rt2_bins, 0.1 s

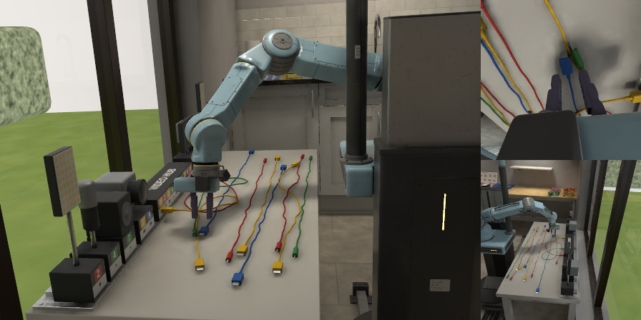R -266 552 50, -21 2 -98, 7 100 0, 25. Base. Camera -1315 292 469, 95 16 -26, 14 -99 -6

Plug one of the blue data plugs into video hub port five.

0 129 128 127 128 128 129 165 128 128 128
